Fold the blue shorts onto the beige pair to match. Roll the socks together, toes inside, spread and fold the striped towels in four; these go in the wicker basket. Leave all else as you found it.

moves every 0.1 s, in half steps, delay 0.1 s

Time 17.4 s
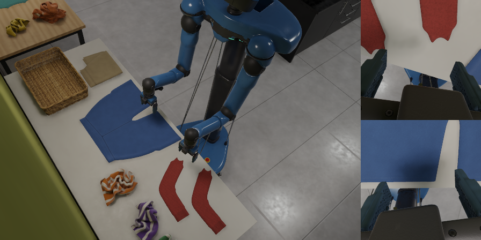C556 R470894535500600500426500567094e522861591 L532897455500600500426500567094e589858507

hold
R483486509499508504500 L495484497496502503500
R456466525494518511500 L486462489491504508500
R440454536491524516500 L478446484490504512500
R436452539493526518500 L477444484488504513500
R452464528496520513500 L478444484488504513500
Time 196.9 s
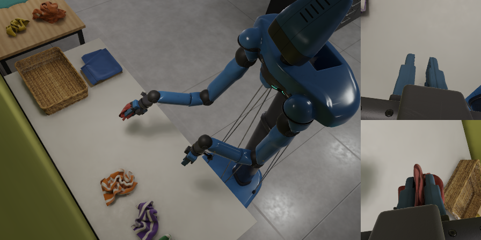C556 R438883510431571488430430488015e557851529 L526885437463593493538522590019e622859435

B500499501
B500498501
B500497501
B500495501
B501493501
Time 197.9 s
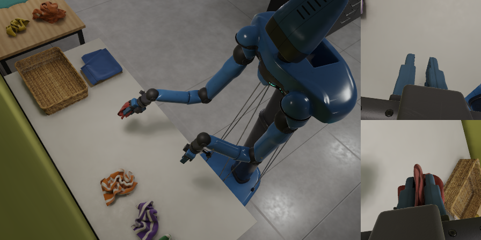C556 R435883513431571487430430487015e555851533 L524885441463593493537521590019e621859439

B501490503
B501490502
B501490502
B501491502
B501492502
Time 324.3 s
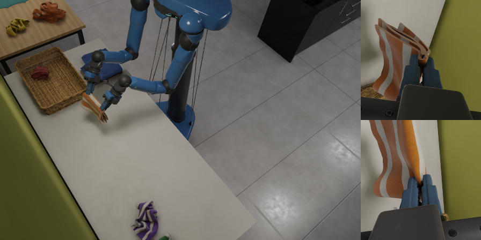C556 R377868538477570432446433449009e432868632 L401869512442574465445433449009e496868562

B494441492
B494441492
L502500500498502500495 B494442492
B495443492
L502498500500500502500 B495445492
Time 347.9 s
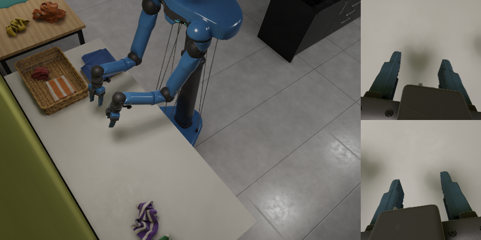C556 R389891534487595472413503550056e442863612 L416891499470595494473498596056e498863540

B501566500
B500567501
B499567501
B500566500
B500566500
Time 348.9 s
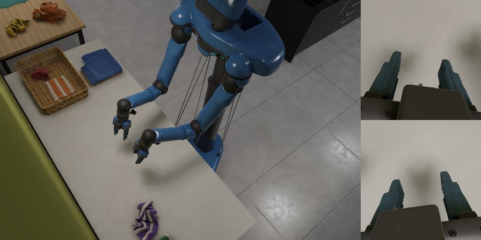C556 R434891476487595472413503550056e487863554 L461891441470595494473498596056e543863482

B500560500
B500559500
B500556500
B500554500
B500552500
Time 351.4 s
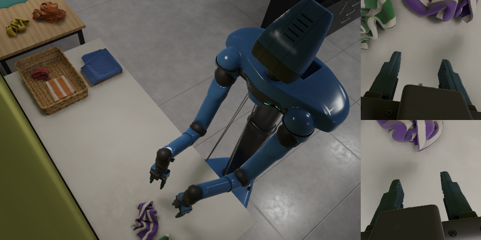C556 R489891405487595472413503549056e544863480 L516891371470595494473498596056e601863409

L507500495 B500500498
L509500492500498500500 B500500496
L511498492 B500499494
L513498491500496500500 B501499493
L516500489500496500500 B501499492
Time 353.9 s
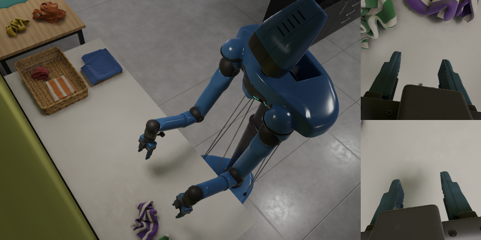C556 R468891451479595477432503573056e543863505 L517891370470595494473497596056e595869414

L544498465500490500500 B501497476
L542500465500490500500 B501497477
L542500465500490500500 B501497478
L541500468500490498500 B501498478
L539500468500492498500 B501498478
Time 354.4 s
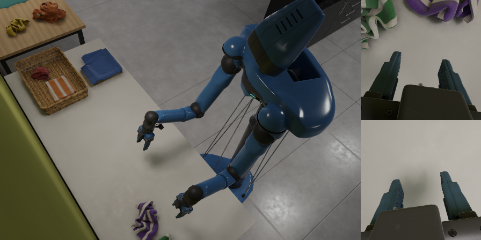C556 R464891466477595479439503579056e544863513 L517891370469595494472497596056e593870417

L539500468500492500500 B501497479
L537500468500492500500 B501497481
L535500471500492500500 B501498481
L533498473500492500500 B501498482
L530500476500494500500 B501498483
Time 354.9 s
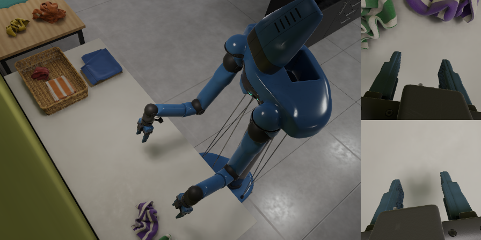C556 R462891479476595481445503584056e545863520 L517891370470595494472497596056e590870419

L528500476500494500500 B501498484
L526500479500494498500 B501498485
L523500481498494498500 B500498487
L521498484498496500500 B500499489
L519498484500496500500 B501499490
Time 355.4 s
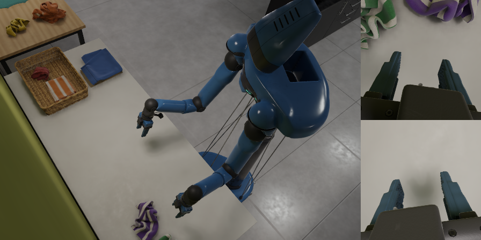C556 R461891488475595482450503587056e547863525 L516891370470595493472498596056e588871422

L518500486 B501499491
L514502487500496500500 B500499492
L510500490 B500499494
L507498495 B500499496
L506498497
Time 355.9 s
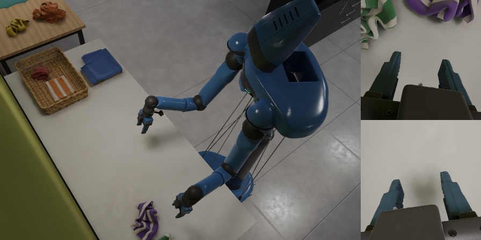C556 R461891493474595483453503588056e548863527 L516891370470595493472498596056e587871423

B500500499
hold
hold
hold
hold
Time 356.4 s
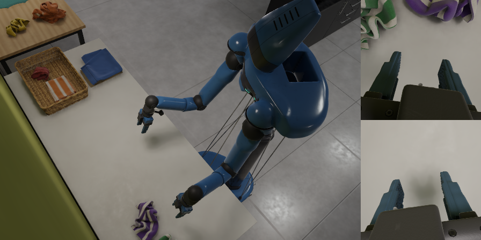C556 R461891493474595483453503588056e548863528 L517891370470595494473498596056e586871423

hold
L491502498498506498500
L480506494494514499497
L467508490489524498500
L457510486485530499500
L454512485485532499500
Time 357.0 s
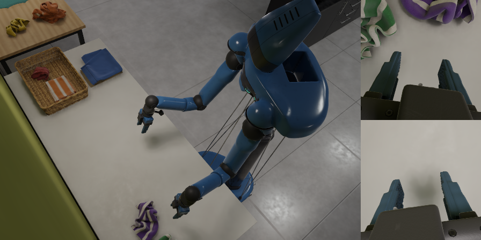C556 R461891494474595483453503588056e548863528 L513892369470595492483503599053e584870422

L455512486485532497497
L455512486485532497500
L457512486485530499500
L457512486487530498500
L459510488487532498497
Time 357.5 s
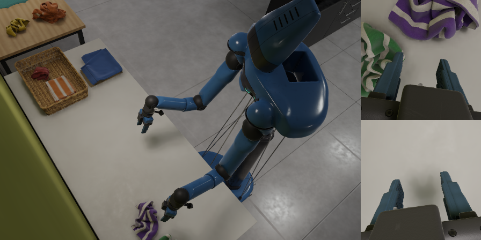C556 R461891494474595483453503588056e548863528 L500896365469595488514516598050e577868418

L461512489490534500500
L466514490492532502500
L467512490493532503500
L472512491494534503496
L474514493499534504500
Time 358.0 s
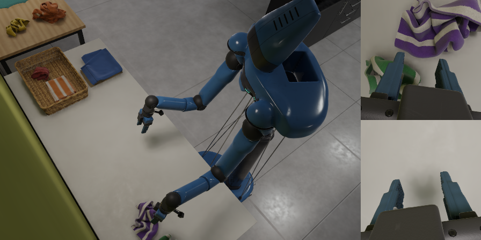C556 R461891494474595483453503588056e548863528 L489900362466593490543525587047e571866414

L476514494501534506500
L478514494501534504500
L480514494501534504497
L481514496501534506500
L479514496501534506500
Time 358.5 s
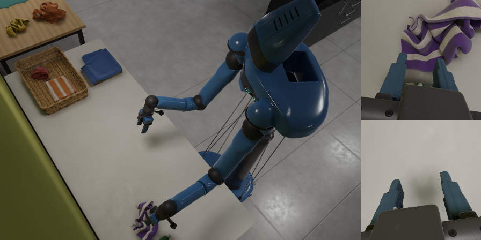C556 R461891494474595483453503588056e548863528 L482904360461592502568527568040e566863408

L479512496501534504500
L481514496503534504496
L481514496503534504500
L481516496501534504500
L478528500501526504500
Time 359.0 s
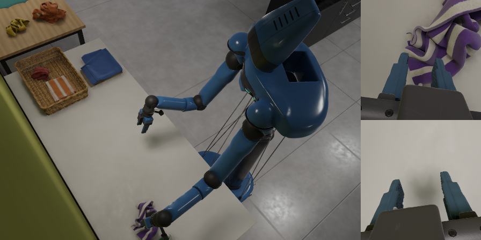C556 R461891494474595483453503588056e548863528 L477908359461590518586529542036e560858401

L477540507500516502500
L480542510500508502500
L483536509
L491520506498500500500
hold
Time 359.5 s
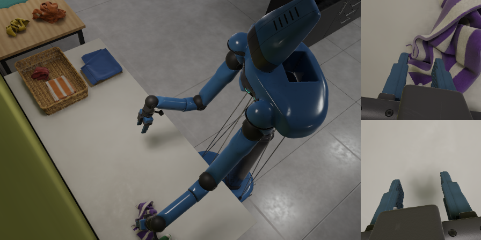C556 R461891493474595483453503588056e548863528 L471918360462589524590531529036e554852397

hold
hold
L498504500498502500500
L494510501494506501496
L490516502490510500500
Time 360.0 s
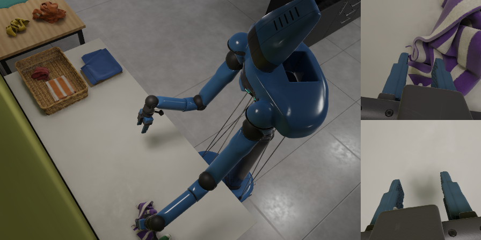C556 R461891494474595483453503588056e548863528 L470919361462590523591531528036e553852397

L486520501488512500495
L486524503490510502500
L489526504492508502500
L489528504
L489526504
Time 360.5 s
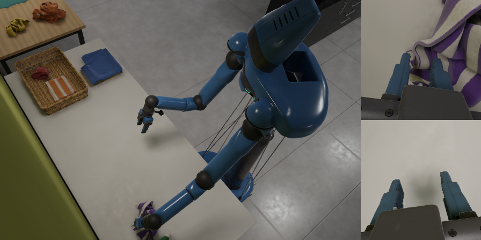C556 R461891494474595483453503588056e548863528 L467926361463591519592534517031e550850397

L491522506
L493516503
L496508503
hold
hold
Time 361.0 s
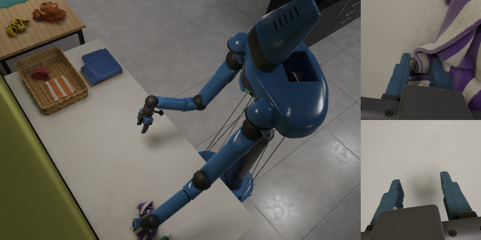C556 R461891493474595483453503588056e548863528 L464931362463591518593534516031e545845395

L502500500500500500494
hold
hold
hold
hold
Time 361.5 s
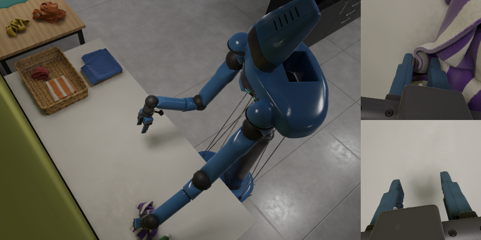C556 R461891494474595483453503588056e548863528 L465931362463591518593534516025e545845395

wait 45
L500498500500500500492
hold
hold
hold
L500500500500500500495
hold
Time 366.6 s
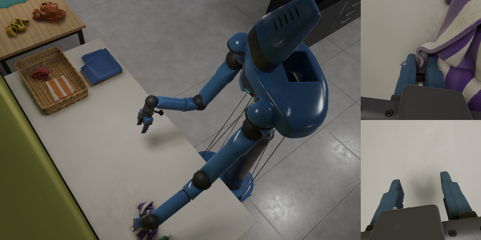C556 R461891494474595483453503588056e548863528 L465931362463591518593534516012e545845395

hold
hold
L502500502500500500496
hold
hold
hold
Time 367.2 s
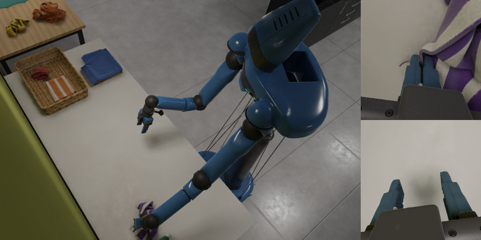C556 R461891494474595483453503588056e548863528 L465931363463591518593534516007e546846395

L500498500500500500495
hold
hold
L500500500
hold
hold
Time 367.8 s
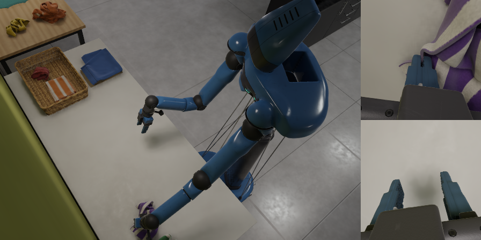C556 R461891494474595483453503588056e548863528 L465931363463591518593534516003e545845395

hold
hold
R503498504498498502500 L503482507502494500500
R503498507499494504497 L509462515504488501500
R504498511499490504500 L517444523506482501500
R507496513497488507500 L522430528508476500500
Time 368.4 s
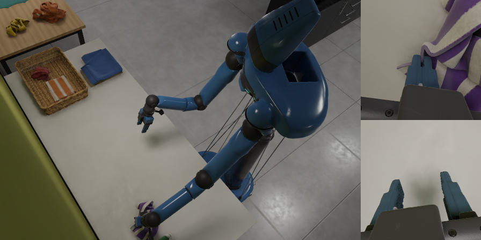C556 R461891494473594482450502587056e549863528 L466926364462591518591534523003e550851399

R507496513498488509500 L521426533510472500500
R507498515498488509500 L519430533512472500500
R507498513497488507500 L513442534514472499500
R507496513497488507500 L507454533518470499500
R507496515497488507500 L505464534520470498500
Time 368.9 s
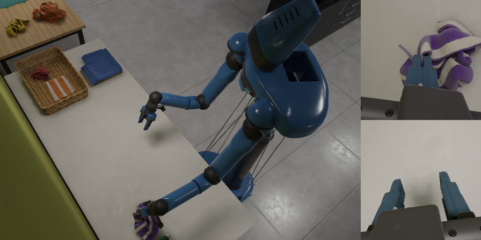C556 R463890498468592476440501580053e553865532 L471908373457589516582530549003e561861408

R507498513495488507500 L502470532518470497500
R507496513496488509500 L502474532518470497500
R507496515498486509500 L500472533518470499500
R507496515497486507500 L500472533518468499500
R507496513497488507500 L502474532520470496500
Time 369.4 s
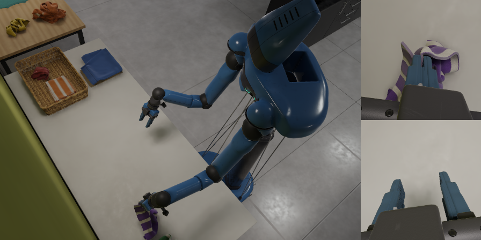C556 R465889502465588469431498572053e558867535 L471899382454587518564518575003e564863413

R509496513498488509500 L500474531520470496500
R507496515498488509500 L500472531518470497500
R507496513497488507500 L502472532518470497500
R509496513497488507500 L502472532520470498500
R509496513497488507500 L500472533520470498500
